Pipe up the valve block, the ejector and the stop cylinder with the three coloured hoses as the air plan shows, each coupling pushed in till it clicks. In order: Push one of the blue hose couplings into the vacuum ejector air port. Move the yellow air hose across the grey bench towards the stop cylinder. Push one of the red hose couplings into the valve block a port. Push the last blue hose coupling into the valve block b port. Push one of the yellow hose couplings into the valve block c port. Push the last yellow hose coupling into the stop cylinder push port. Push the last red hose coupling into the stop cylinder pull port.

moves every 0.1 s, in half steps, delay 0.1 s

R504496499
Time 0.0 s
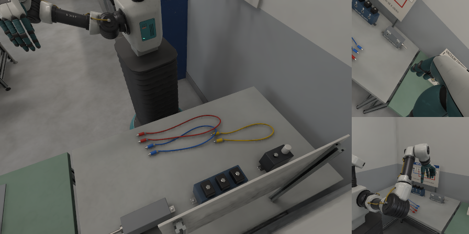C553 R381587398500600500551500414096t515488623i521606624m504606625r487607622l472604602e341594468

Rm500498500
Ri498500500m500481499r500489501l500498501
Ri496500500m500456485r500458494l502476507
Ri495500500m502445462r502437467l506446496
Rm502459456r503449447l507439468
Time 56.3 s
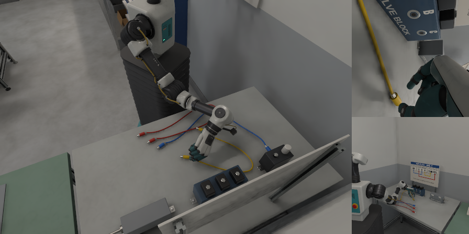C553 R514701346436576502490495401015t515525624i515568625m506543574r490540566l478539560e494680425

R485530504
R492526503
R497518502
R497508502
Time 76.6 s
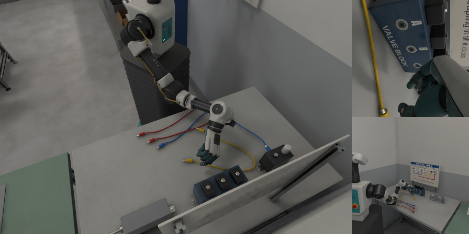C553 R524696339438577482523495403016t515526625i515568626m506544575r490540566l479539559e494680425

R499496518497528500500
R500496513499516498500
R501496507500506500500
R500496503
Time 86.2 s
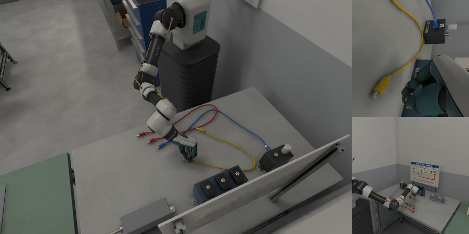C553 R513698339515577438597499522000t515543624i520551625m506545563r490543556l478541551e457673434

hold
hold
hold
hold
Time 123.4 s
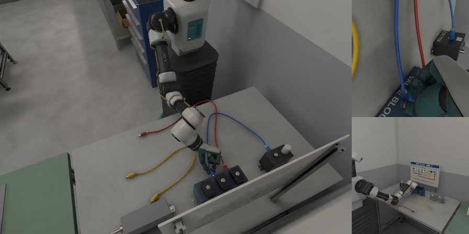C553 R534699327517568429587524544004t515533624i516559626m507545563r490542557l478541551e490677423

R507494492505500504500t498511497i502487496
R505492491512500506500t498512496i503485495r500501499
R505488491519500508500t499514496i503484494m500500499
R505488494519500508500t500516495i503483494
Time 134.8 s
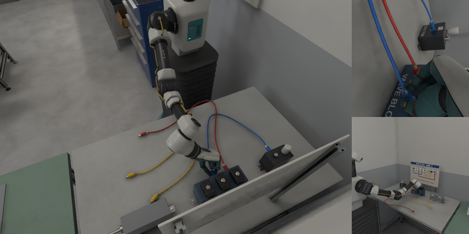C553 R535697324523582447591500541002t515534624i516559625m506544563r490541557l478541551e490665414

R498492497
R499492496
R501494494
R501494492
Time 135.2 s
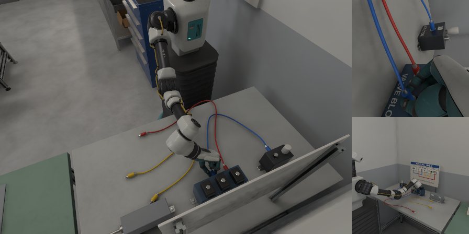C553 R535697324524582448591500541002t515535624i516559625m506545563r490542556l478541551e490664414

R503494490
R504492489
R505492486
R505492484
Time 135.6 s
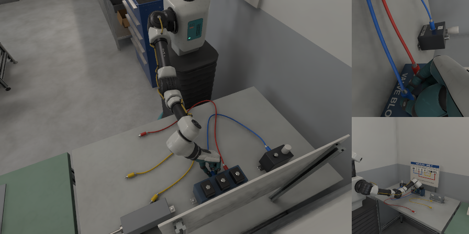C553 R535697323524582448591500541002t516535624i516559626m506545563r490542556l478541551e491662413

hold
hold
R501494494
R498494501
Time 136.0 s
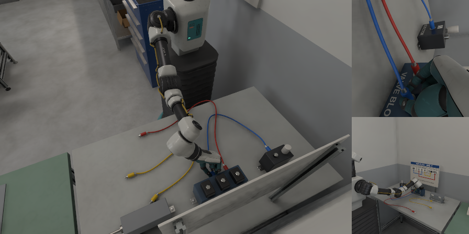C553 R536697322524582449591500541002t518535624i516559626m506545563r490542556l478541551e491659412

R499494506497502500500
R499494508
hold
hold
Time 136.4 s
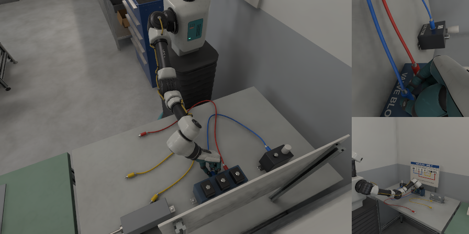C553 R536697323523582448591500541002t516535624i516559626m506545563r490542556l478541551e490663413

R499492506
hold
hold
R500494503t501513496i502486495
Rt501500500i500499500
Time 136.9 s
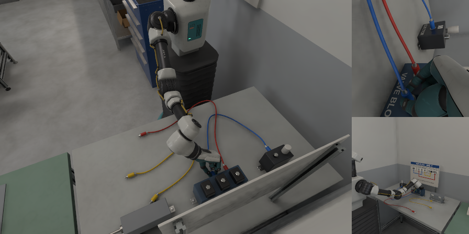C553 R536697323523582447591500540002t516535624i516559626m506545563r490542556l478541551e490664414

Rt500498500i500502500
R501490504t500496500i500504500
R500474513498498501500t500492500i500508499m500500502r500499502l500499501
R496456524i500508499m500497504r500497503l501497503
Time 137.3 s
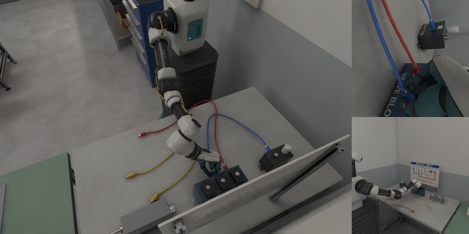C553 R535697323523582447591500540007t516532624i516562626m506545563r490542556l478541551e490664414

R478438530499508498500i499505500m500500505r500499506l500498505
R456434529499522498500t499498500i499501500m500500506r500499504
R437450513497538500500m500500506r500499503l500500502
R427476494496550498500m500499506r500500502l500501503
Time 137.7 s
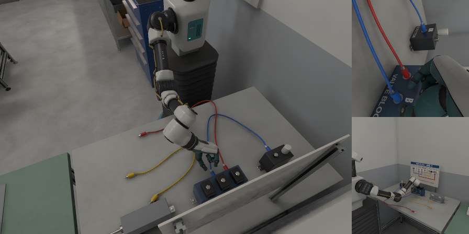C553 R531686328520581445594500535016t515525624i515570625m507544568r490540561l478539555e485670417

R422498477496556498500i500499500r500500502
R421510470496558498500r500500502l501500502
R421518467495558496500r500500502l501500501
R421522467493558498500
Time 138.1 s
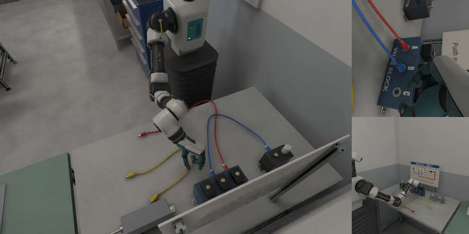C553 R514685323499580439600500498016t515525624i515569625m507543574r490540564l478540558e477677421

R416526467493558498500r500501501l500500501
R416528467494556499500r500501501
R424528470494550499500
R434524473494546499500
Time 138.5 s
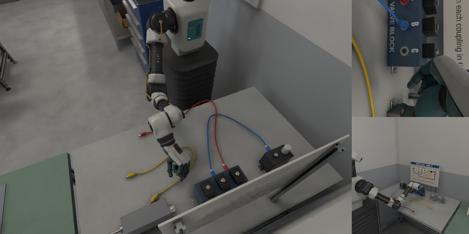C553 R496690316477578442591497459016t515525624i515569625m507543574r490540565l479540559e472681425

R448518482494536499500
R463512488496524501500
R482506496498512501500
hold
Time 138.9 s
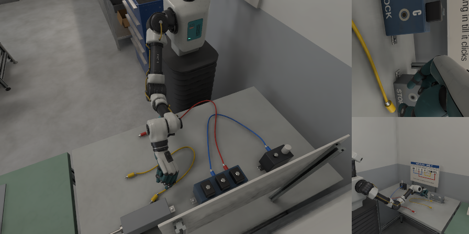C553 R484695312463576447578494437016t515525624i515569625m507543574r490540566l478540559e472682425

hold
hold
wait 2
R501498502
hold
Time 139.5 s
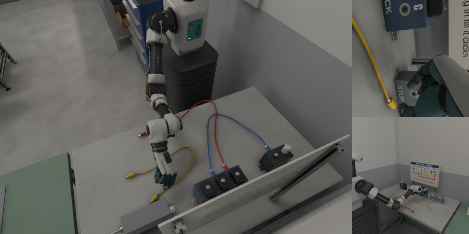C553 R484695311462576448577494436016t515525624i515569625m507543574r490540566l478540559e472681425

hold
hold
R489510489
R478526474
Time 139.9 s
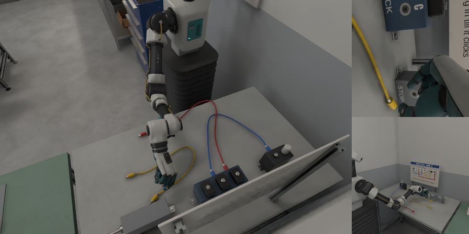C553 R484696311462576448577494436016t515525624i515569625m507543574r490540566l478540559e472681425

R470534465
R471534466
R480532478
R490530490
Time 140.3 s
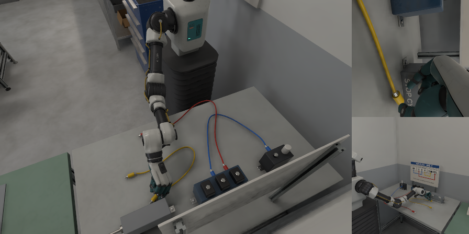C553 R478702305462577448577495436016t515525624i515569625m507543574r490540566l478540559e472678422

R499522498
R498516501
R500508503
Rt502500500
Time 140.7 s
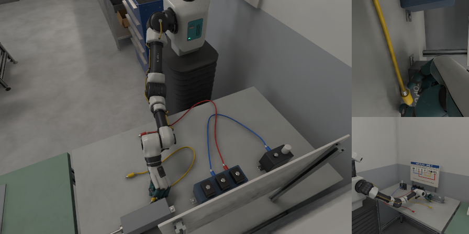C553 R477707303462576448577494436016t513525624i515569625m507543574r490540566l478540559e472677421

hold
Rt503504501i500495500
Rt503503501
Rt503504501i500495500
Rt504506500i501495500
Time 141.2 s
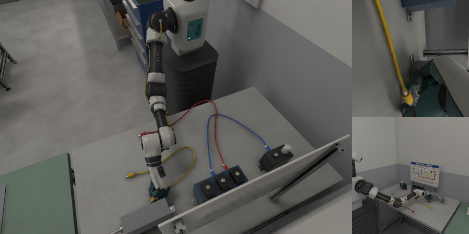C553 R477708303462576448577494436012t512527624i515565625m507543574r490540566l478540559e473677421

Ri501495500
Rt504507500i501494500
Rt503506500i501494500
Rt503506500i501493500
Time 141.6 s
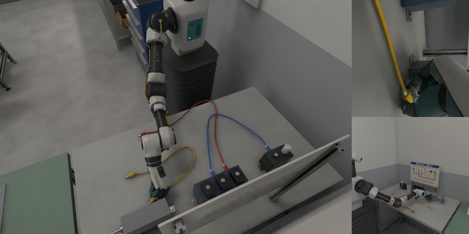C553 R477708303462576447577494436006t512531625i515562626m507543574r490540566l478540559e473677421

R499504506t503505499i501494498
R498498504t503511496i502488495m500500498r500500498l500500498
R498490504t504517494i503482493m500500497r500500497
R501476504t504518494i503481493m500500497l501500497
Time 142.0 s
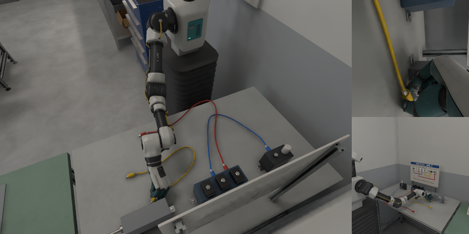C553 R477708303462576447577494436003t513533625i516560626m507543574r490540565l478540559e473677421

R501460507t503515495i503485494m500500497r500500497
R492442526t502510497i501490497m500500497r500500497l501501498
R483432546t502508498i501492498m500500497l501500498
R477436558t502509497i501491497m500500497r500500497l500500498
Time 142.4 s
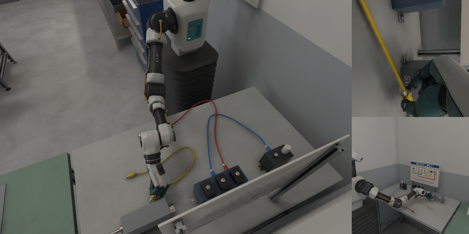C553 R476701304462576448577494436003t513533624i516559626m507543570r490540562l479540556e470677422

R475450560t502511497i502489496m500500497l500500498
R475460560t502513496i502487495m500500497r500501497l500500498
R475466560t502515495i502486495m500500497l500501498
R477468558t503517494i503484494l500501498
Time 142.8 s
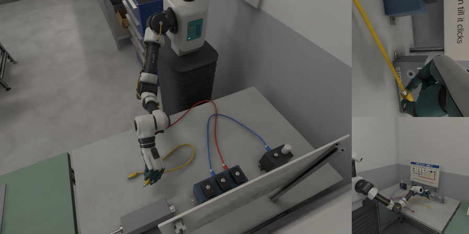C553 R471691316462576447577494436003t513533624i516559626m507544566r490540559l479540553e459682428

R475470560t503518494i503483494m500501498r499501498
R475470560i503483493l500501499
R475470560r499501499
R477472558t502517494r500502499
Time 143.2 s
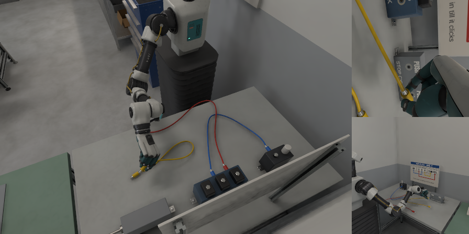C553 R466685327462576447577494436003t513534624i516559626m507544563r490542556l478541551e444682435

R479476554
R488484537
Rt503515496i503485495
Rt502509498i502490497
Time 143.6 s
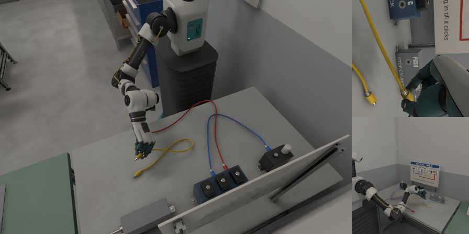C553 R462681337462576447577494436003t513534624i516559625m507545563r490543556l478542551e428675442

Rt502508498i501492498
hold
Ri501491497r500500501
hold
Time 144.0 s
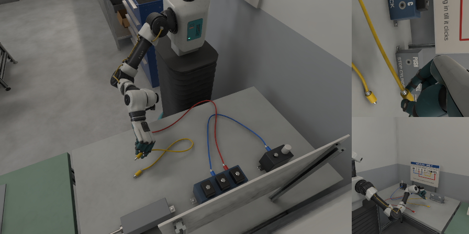C553 R462681337462576448577494436004t513533624i516560626m507545563r490543556l478542551e427675442

hold
hold
hold
hold
B502497505
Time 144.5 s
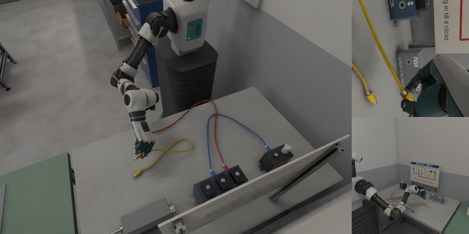C553 R462681337462576448577494436004t513533624i516559626m507545563r490543557l478542551e427675442

B508488519
B515477536
B519470547
R497506490503500500500 B519471546
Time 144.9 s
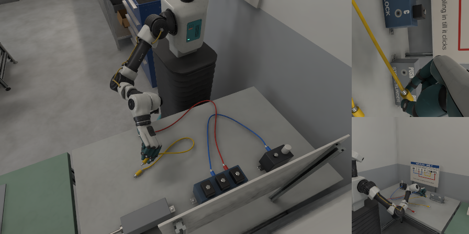C553 R471680328466576445581494442004t513533624i516559626m507545563r490543557l478542551e428675432

B515477535
B508488518
R509486515
hold
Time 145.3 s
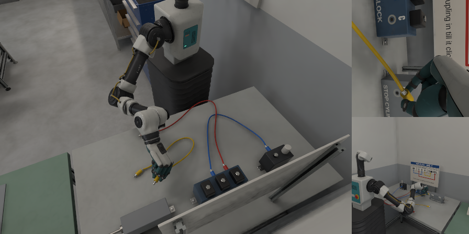C553 R482682314471577443586495449004t513533624i516559626m507545563r490543557l478542551e431675413

hold
hold
hold
hold
